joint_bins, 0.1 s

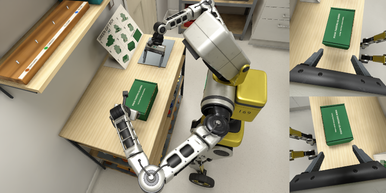R joints 110 65 -110 111 114 -59 -51, 440 -193 1050, 16 50 -85, 99 -3 17, 90. L joints 95 59 -92 108 108 -64 -49, 452 158 1050, 13 -50 -85, -98 3 -17, 89. Torso joints 448. Base. Camera 120 565 1892, 28 -50 -82, -94 -31 -13

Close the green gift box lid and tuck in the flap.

done
